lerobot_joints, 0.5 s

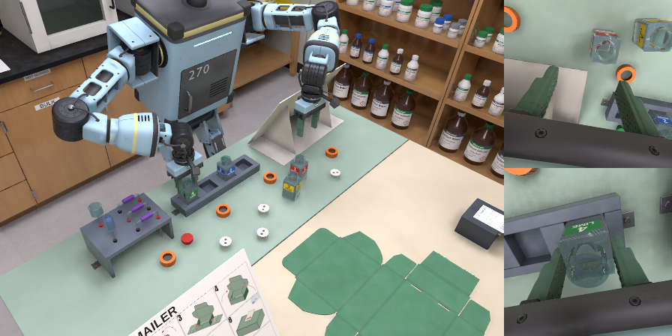R joints 88 70 -97 126 72 -75 59, 340 -316 80, 0 1 -100, 0 -100 -1, 49. L joints 116 21 -108 88 -78 77 -117, 502 88 206, 0 -1 -100, 0 -100 1, 65. Torso joints 492. Base. Camera 1202 -889 1044, -53 54 -65, 70 71 2
{"right_j1.pos": 88.2, "right_j2.pos": 70.2, "right_j3.pos": -97.4, "right_j4.pos": 126.2, "right_j5.pos": 72.4, "right_j6.pos": -75.3, "right_j7.pos": 58.5, "right_grip.pos": 45, "left_j1.pos": 116.1, "left_j2.pos": 21.3, "left_j3.pos": -107.9, "left_j4.pos": 87.8, "left_j5.pos": -77.6, "left_j6.pos": 76.9, "left_j7.pos": -116.9, "left_grip.pos": 59, "t1.pos": 492.2, "forward.pos": 0.0, "left.pos": 0.0, "turn_left.pos": 0.0}

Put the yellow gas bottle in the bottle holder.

{"right_j1.pos": 88.4, "right_j2.pos": 70.3, "right_j3.pos": -97.1, "right_j4.pos": 126.4, "right_j5.pos": 72.7, "right_j6.pos": -75.6, "right_j7.pos": 58.5, "right_grip.pos": 59, "left_j1.pos": 116.0, "left_j2.pos": 21.5, "left_j3.pos": -107.9, "left_j4.pos": 87.3, "left_j5.pos": -77.6, "left_j6.pos": 77.0, "left_j7.pos": -117.5, "left_grip.pos": 59, "t1.pos": 492.1, "forward.pos": 0.0, "left.pos": 0.0, "turn_left.pos": 0.0}
